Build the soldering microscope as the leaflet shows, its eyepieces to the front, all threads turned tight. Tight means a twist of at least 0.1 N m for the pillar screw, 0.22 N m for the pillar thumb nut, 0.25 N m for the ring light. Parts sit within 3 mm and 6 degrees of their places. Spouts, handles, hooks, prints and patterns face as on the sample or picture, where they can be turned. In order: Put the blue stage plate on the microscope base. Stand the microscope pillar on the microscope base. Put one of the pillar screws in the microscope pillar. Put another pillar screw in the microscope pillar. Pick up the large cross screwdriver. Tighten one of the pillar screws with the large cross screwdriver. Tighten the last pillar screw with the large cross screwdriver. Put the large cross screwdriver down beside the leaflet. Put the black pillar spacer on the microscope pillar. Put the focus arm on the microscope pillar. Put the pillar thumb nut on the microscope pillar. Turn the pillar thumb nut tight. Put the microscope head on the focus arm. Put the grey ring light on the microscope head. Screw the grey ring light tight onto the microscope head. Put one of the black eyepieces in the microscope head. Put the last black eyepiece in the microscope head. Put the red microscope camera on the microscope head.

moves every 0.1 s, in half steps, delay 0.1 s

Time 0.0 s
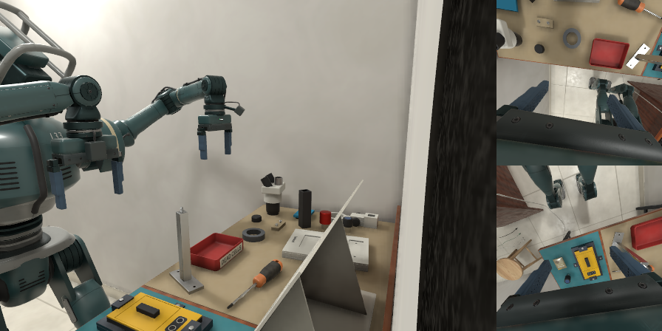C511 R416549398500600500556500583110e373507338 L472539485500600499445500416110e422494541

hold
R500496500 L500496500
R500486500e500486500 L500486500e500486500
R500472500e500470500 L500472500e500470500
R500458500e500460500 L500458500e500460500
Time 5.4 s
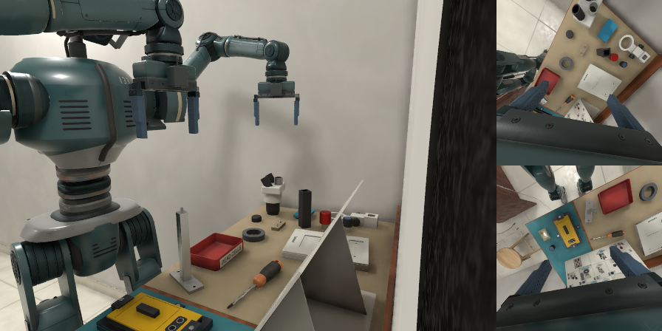C511 R460515393500600500562500578110e412474337 L519517488500600499600500490110e462447535

L498580566500466500500
L508584562500470500500
L517588558502472500500
L522590553502472500500
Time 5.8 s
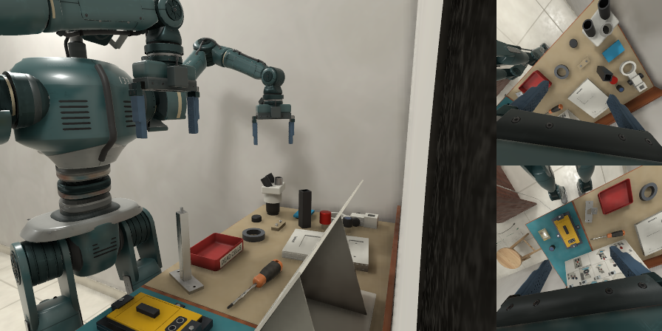C511 R460515393500600500562500578110e412474337 L519534502500600499599500516110e460450540

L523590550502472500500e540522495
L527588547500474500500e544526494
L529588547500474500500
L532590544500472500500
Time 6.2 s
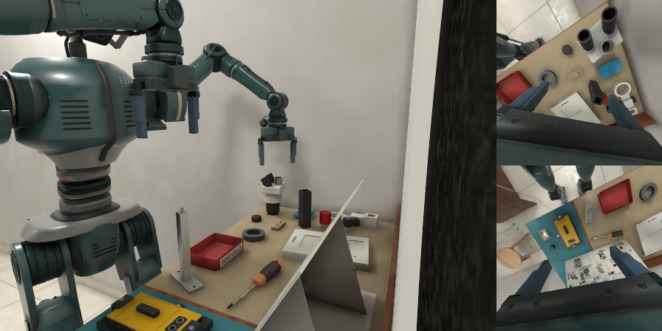C511 R460515393500600500562500578110e412474337 L524553513500600499594500535110e468456539

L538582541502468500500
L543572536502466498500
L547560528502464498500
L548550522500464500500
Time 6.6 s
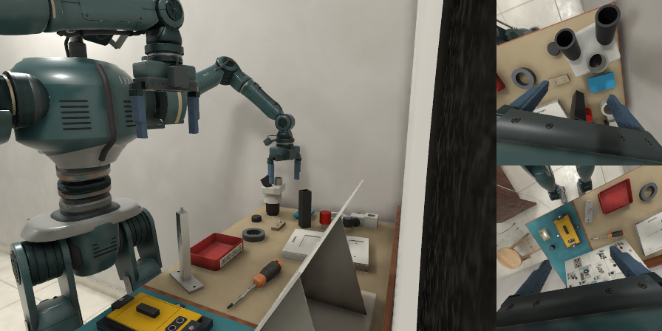C511 R460515393500600500562500578110e412474337 L532571522500600499583500556110e477468541

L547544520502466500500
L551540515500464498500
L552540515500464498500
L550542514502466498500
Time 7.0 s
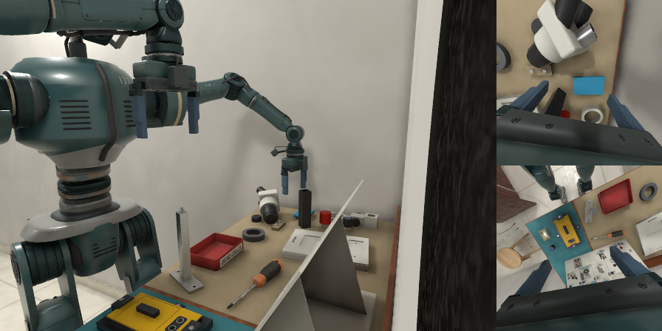C511 R460515393500600500562500578110e412474337 L542581526500600499565500576110e483483541

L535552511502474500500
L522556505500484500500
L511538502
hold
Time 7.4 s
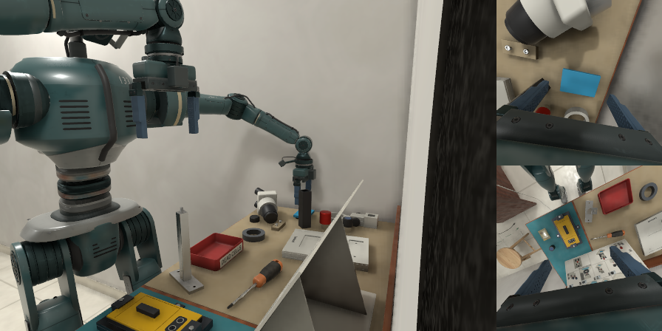C511 R460515393500600500562500578110e412474337 L550592528500600499548501588110e485501541

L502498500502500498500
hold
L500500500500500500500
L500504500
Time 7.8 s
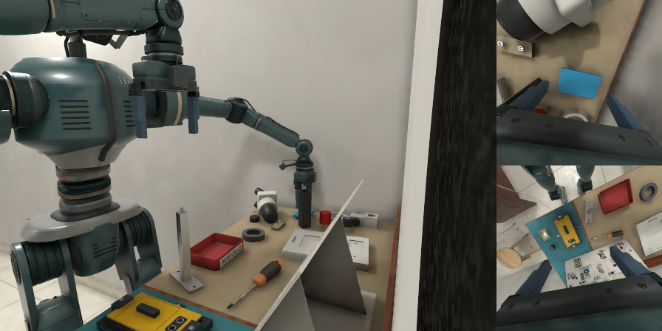C511 R460515393500600500562500578110e412474337 L551593528501600500548500588110e485503540

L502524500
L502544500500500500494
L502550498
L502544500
